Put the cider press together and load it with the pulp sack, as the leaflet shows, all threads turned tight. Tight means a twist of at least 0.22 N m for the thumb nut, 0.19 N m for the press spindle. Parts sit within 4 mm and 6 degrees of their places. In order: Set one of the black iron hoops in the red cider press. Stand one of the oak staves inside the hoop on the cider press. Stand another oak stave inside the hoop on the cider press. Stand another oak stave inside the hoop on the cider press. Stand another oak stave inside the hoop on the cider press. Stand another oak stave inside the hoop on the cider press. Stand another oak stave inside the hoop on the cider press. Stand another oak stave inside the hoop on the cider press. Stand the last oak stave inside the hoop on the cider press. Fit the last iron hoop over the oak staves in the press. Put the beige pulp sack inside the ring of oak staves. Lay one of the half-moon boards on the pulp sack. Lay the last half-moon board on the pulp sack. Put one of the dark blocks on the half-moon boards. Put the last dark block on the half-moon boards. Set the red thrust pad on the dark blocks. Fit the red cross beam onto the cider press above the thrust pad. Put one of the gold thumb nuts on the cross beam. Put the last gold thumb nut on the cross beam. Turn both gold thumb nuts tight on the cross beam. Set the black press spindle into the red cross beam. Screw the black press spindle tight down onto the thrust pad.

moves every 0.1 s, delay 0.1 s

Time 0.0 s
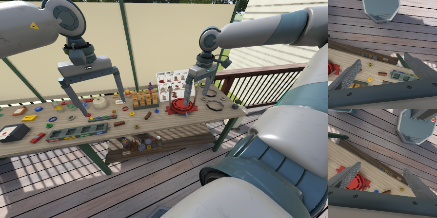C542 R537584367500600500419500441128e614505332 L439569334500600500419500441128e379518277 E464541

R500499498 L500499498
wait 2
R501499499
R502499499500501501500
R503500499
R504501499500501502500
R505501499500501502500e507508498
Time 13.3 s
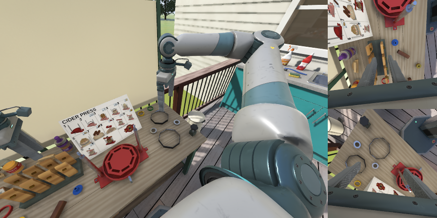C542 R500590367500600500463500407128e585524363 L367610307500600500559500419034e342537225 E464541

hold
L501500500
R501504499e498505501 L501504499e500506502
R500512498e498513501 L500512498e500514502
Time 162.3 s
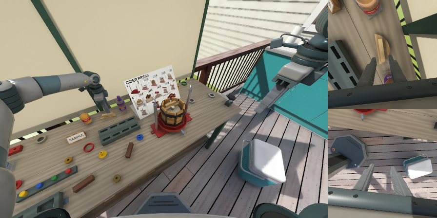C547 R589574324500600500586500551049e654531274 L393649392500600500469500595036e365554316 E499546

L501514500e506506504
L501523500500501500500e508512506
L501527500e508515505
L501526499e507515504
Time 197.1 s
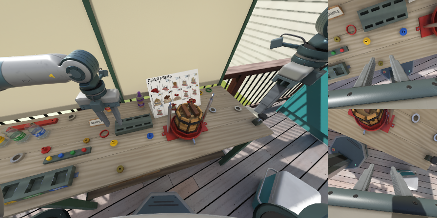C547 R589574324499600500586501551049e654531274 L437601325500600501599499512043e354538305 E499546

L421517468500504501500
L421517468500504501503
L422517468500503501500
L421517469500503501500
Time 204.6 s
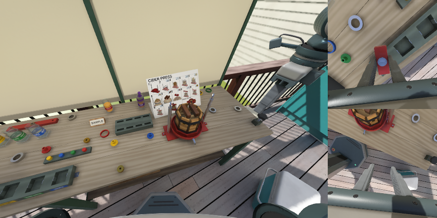C547 R589574325500600500586500551049e654531275 L297638278498600500594501467034e334551203 E499546

L580485538500511498500
L580485537500510499500e493503522
L580485537500510499500
L580485537500511499500
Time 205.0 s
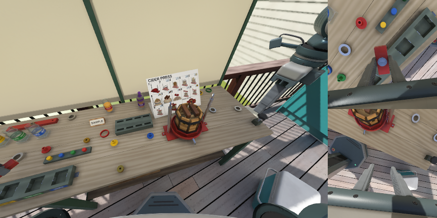C547 R589574325500600500586500551049e654531275 L319634288499600500590501457034e332550207 E499546

L579485538500511498500
L579485538500511498500
L579485537500511499500
L579485537500511499500
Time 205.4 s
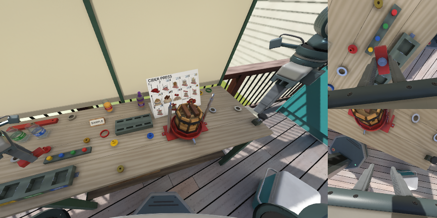C547 R589574325500600500586500551049e654531275 L344630301499600500585501447034e330551220 E499546

L579485537500511499500
L579485537500510499500
L578484537500511499500
L578484537501511499500e512501587
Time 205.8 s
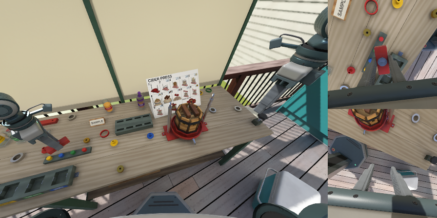C547 R589574325500600500586500551049e654531275 L372625314500600500577500436034e328552242 E499546

L578484536501511500500e519498588
L578484536500511500500e526496591
L578484536500510500500e533496591
L577484536500510499500e541492587
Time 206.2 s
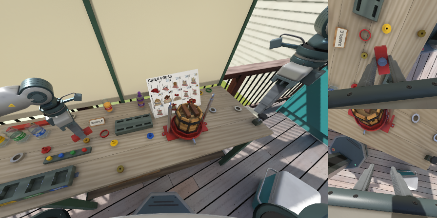C547 R589574324500600500586500551049e654531274 L397620326499600500568501427034e334552270 E499546

L578484536500511499500e545488583
L577484536501511499500e552485579
L577484536501511500500
L577484537501510500500
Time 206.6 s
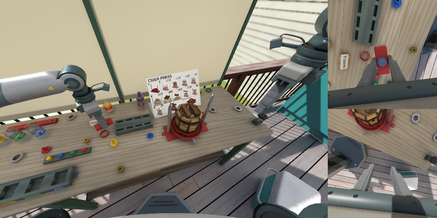C547 R589574324500600500586500551049e654531274 L422615338500600500559500420034e348549297 E499546

L577484537501510500500
L577484537500511499500
L577484536500511499500
L577484536501511499500e572490547
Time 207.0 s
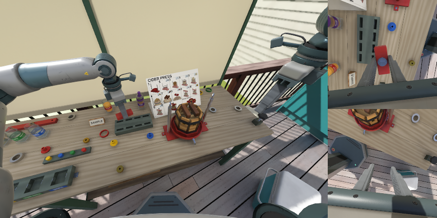C547 R589574324500600500586500551049e654531274 L446610350499600500550500413034e368545319 E499546

L577485536501511499500e575489542
L577485536501511499500
L577485534501510499500
L579486529501509500500
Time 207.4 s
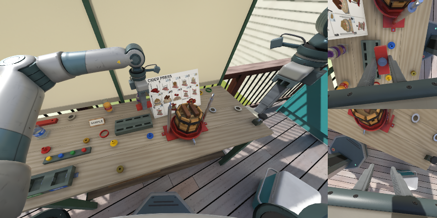C547 R589574324500600500586500551049e654531274 L468606360500600499540499408034e392542333 E499546

L581487522501508500500
L583489510501507500500
L584492499502505499500
L583495487
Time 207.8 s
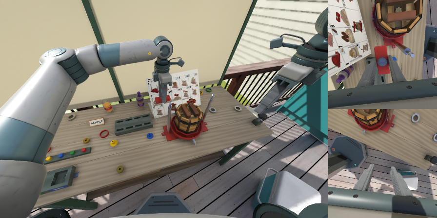C547 R589574324500600500586500551049e653531274 L494602369499600499530499405034e418540341 E499546

L580498479
L572503476
L560509478
L539515485
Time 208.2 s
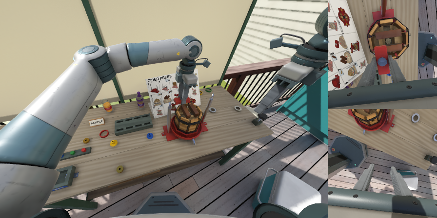C547 R589574324500600500586500551049e653531274 L524602365499600500527500404034e442539342 E499546

L520517492
L506513497
hold
L499501498
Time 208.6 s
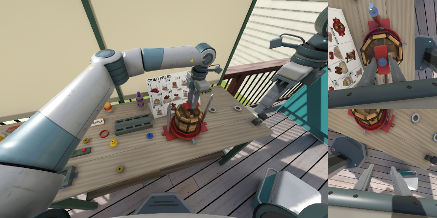C547 R589574324499600500586500551049e653531274 L534607362500600500527500404034e451542341 E499546

hold
hold
hold
hold
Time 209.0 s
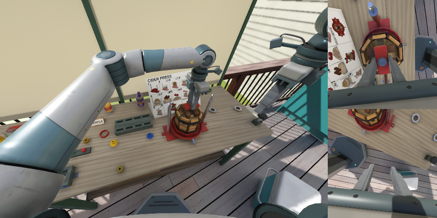C547 R589574324499600500586500551049e653531274 L534608361500600501527501404034e451543341 E499546

L498498499
L497498499
L496498498
hold
hold
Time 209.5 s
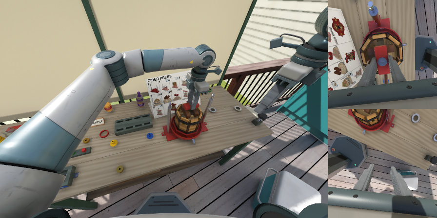C547 R589574324499600500586500551049e653531274 L534607361500600501527500404034e451542341 E499546

hold
L498504500
L498508500
L498512500499500500500
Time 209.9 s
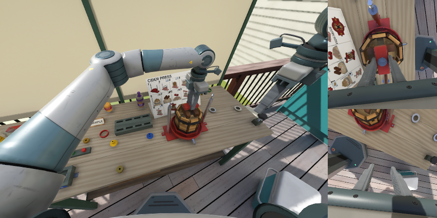C547 R589574324499600500586500551049e653531274 L533608361500600501527501404034e450543341 E499546

L498511499
L499508499
hold
hold
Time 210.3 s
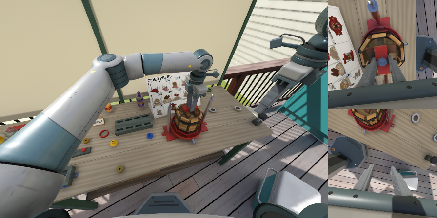C547 R589574324499600500586500551049e653531274 L533612362500600500527500404034e450545341 E499546

hold
hold
L499500498500500500514
hold
hold
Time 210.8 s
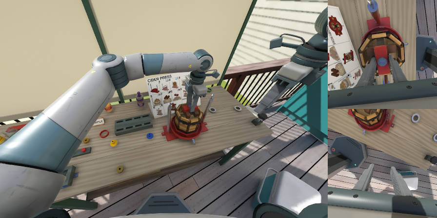C547 R589574324499600500586500551049e653531274 L533612362500600500527500404048e450545341 E499546

L499499499
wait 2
L499497499
L499489499
L499476499
L498455499
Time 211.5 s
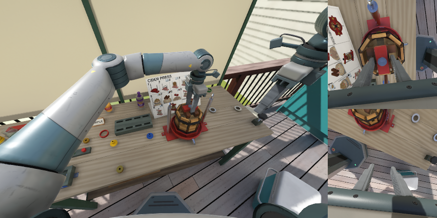C547 R589574324499600500586500551049e653531274 L533612362500600500527500404048e450545341 E499546

L495439497500501500500
L479437493501506500500
L460448487500511500503
L439468481500517500500
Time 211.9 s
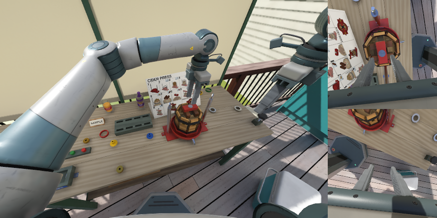C547 R589574324499600500586500551049e653531274 L530593361500600500524500403049e449536341 E499546

L426485478500520500500
L419496476500523500500
L417501475499523500500
L417503474499524501500
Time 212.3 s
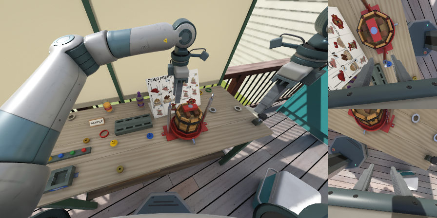C547 R589574324499600500586500551049e653531274 L508588355501600501502501400051e428532341 E499546

L417504474499524501504
L417504474499524501500e422510478
L416504474499524501505
L416503474499523501500
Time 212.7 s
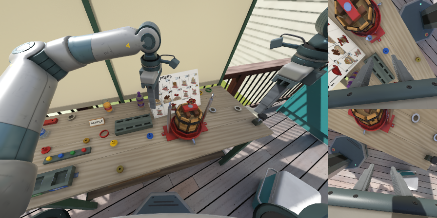C547 R589574324499600500586501551049e653531274 L482589347501600501476501403056e402535336 E499546

L416503474499523501500
L416503474499523501500
L416504474499524501503
L416504474499524501500e428513443
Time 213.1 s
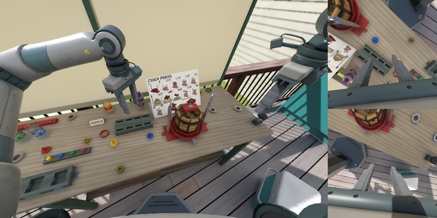C547 R589574324499600500586501551049e654531274 L456590340500600501452501412059e377539325 E499546

L417504474499524501500
L424503476499522501500
L434503479500519501500
L450502484500514501500
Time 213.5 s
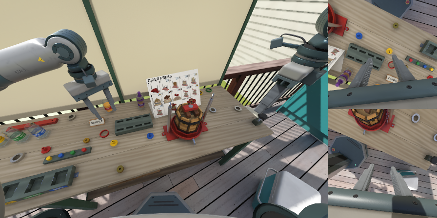C547 R589574324499600500586500551049e654531274 L430591332500600500431501427059e355543306 E499546

L465501489500510501500
L481500494
L491500497
hold
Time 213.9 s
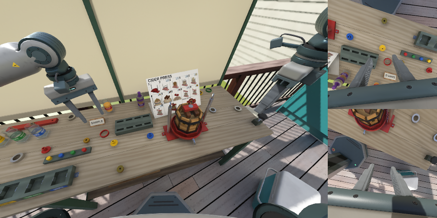C547 R589574324500600500586500551049e654531274 L419591329500600500424500436059e346546294 E499546

hold
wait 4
L501500498
hold
hold
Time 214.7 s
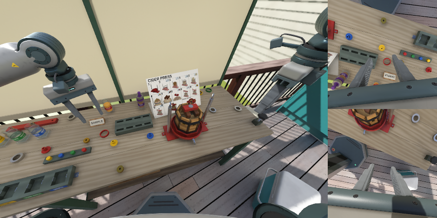C547 R589574324500600500586500551049e654531274 L419591329500600500424500436059e345546293 E499546

hold
L500499499
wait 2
B498505498
B494514494
B490525489
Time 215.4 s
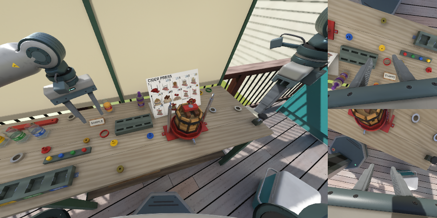C547 R589574324499600500586500551049e653531274 L419591329499600500424500436059e345546293 E499546

L496500497500500499500 B487535484
B483544481
B480551477
B478557475
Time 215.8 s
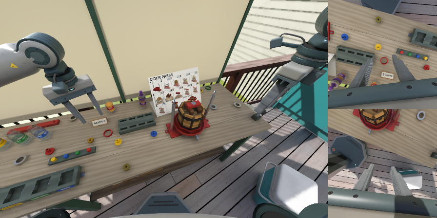C547 R589574324499600500586501551049e653531274 L418591329500600500424500436059e344546293 E499546

L500499499 B477561472
B476564471
B476565471
B476565472
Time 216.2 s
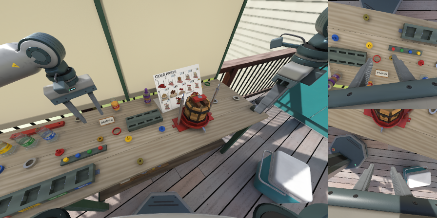C547 R589574324499600500586500551049e653531274 L419591329500600500424500436059e345546294 E499546

B477562472
B478558474
B480553476
B483546480
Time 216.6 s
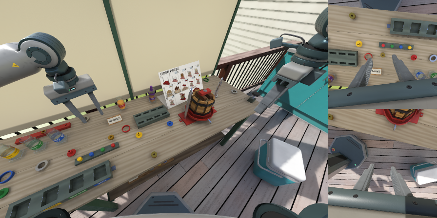C547 R589574324500600500586500551049e654531275 L419592329500600500423500436059e346546294 E499546

B486537483
B489527488
B493517492
hold
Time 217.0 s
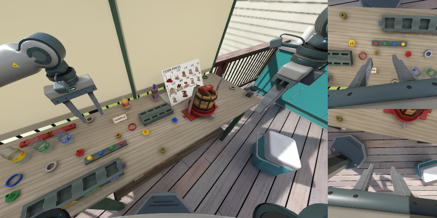C547 R590574325500600500586500551049e655531275 L419592329500600500424500436059e346546294 E499546

hold
hold
hold
hold
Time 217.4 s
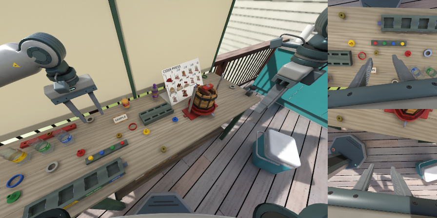C547 R589574324499600500586500551049e653531274 L419591329500600500423500436059e345546294 E499546

hold
hold
hold
hold
